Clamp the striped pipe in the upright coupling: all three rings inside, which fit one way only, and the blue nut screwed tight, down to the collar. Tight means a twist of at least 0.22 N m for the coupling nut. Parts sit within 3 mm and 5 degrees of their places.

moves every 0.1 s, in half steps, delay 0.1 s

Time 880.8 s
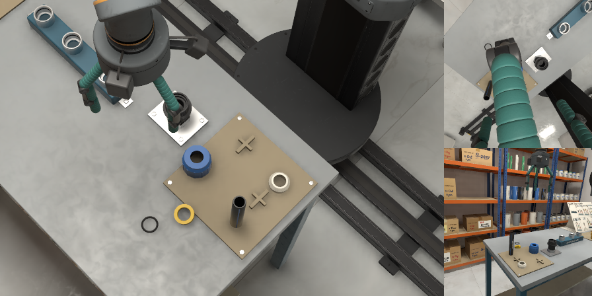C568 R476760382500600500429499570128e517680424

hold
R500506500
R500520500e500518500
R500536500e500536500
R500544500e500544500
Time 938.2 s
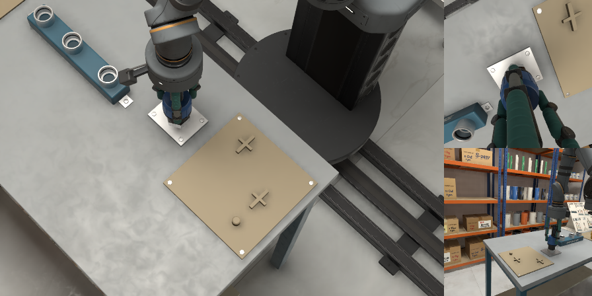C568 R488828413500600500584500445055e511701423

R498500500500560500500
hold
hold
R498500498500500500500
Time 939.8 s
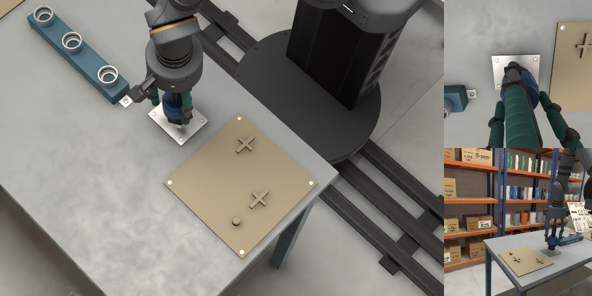C568 R488828413500600500599500513067e509700423

R498500500498404500500
R500500500498404500500
R502500500500404500500
R500500500500404500500
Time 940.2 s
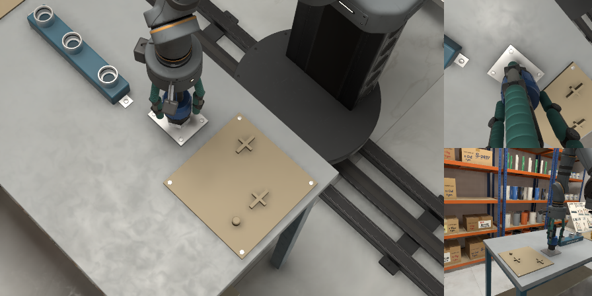C568 R488828413500600500571500570067e507699423

R500502500500404500500
R500500500500402500500
R500500500500402500500
R500500500500410498483
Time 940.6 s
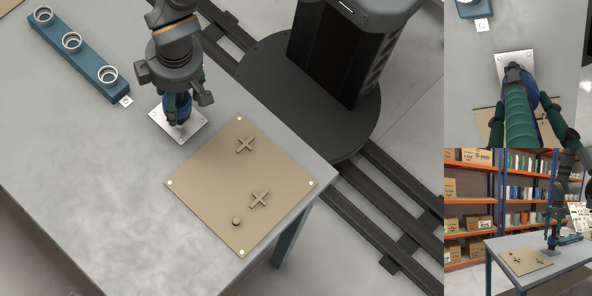C568 R488828413499600500497500600067e505698423

R500500500500448498500
hold
R500500500500508500500
R500500500500522500500
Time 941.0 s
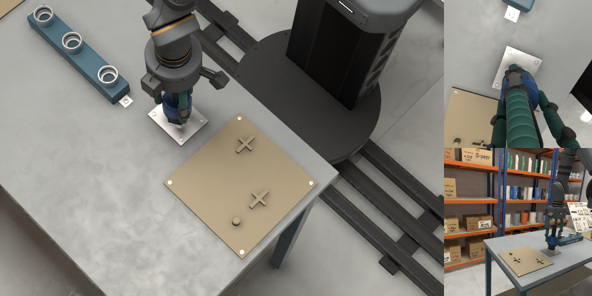C568 R488828413500600500465500594056e504698423

R500500500500550500500
R500500500500578500492
R500500500500590500500
R500500500500590500500
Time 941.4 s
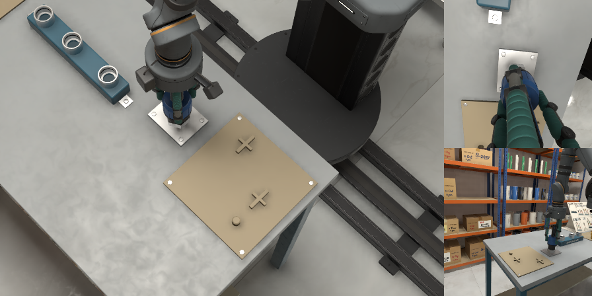C568 R488828413500600500509500600056e505699423

R500500500500590500500
R500500500500592500500
R500500500500592500500
R500500500500590500500
